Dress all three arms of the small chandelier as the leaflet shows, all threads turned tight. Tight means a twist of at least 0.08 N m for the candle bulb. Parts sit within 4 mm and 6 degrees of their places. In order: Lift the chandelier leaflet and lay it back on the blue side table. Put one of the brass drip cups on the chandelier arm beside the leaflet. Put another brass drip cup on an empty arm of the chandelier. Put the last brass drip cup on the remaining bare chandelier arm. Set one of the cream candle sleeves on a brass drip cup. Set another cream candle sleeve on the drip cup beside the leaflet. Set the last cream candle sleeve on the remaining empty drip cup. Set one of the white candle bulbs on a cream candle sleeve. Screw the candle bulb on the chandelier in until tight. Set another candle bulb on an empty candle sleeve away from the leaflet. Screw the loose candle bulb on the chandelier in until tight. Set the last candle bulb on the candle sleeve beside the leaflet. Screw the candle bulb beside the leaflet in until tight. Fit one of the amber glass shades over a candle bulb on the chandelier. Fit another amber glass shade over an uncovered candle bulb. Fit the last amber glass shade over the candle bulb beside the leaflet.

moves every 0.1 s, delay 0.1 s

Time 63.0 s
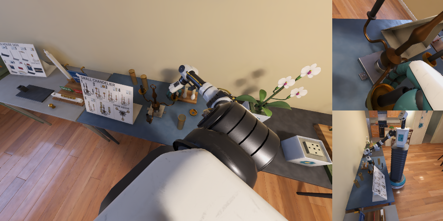C558 R514668387500600501403500476053t516511624i524579625m507579625r490543556l478542551e558601321 E456557

Rt500504500i500498500m500498500
Rt500499500i500501500m500501500
Rt500497500i500503500m500503500
Rt500496500i500505500m500505500
Rt500494500i500508500m500508500r500498504l500499501
Rt500497500i500506500l501498506
Rt499500500r500498507l500499504
Rl500499502
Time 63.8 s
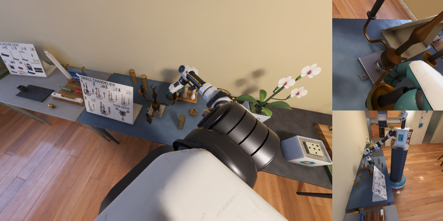C558 R514669386500600500403500476069t516504624i524588625m507587625r490541559l478540553e558601321 E456557

Rr500500503l500500502
Rr500500502
Rr500500502
Rr500500502l500500502
R500496498
R500489498
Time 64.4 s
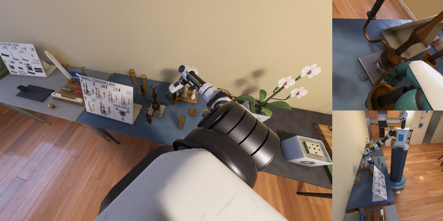C558 R514668386500600500403500476068t515505624i524588625m507588625r490540566l478540559e558601321 E456557

R500479499
R499464500l501499501
R500453499
R504446497
R510450494499500500500
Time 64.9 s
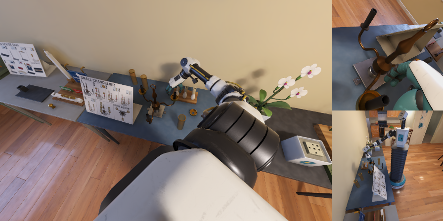C558 R514652386500600501403500476068t515505624i524588625m507588625r490540566l479539560e566594322 E456557

R522471490
R532494486
R537512484
R536526484
R534536485
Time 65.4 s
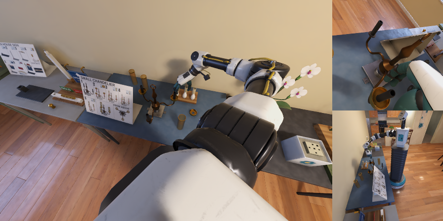C558 R528646381500600500403500476068t515505624i524589625m507588625r490540566l479539560e581567324 E456557

R531541486
R529542486
R528543486
R527543488
R524543488
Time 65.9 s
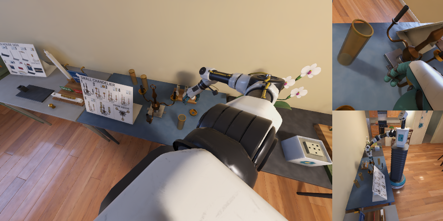C558 R546672373500600500403500476068t515505624i524589625m507588625r490540566l479539560e582581316 E456557

R519535490
R513525493
R507514496
R502504497
hold
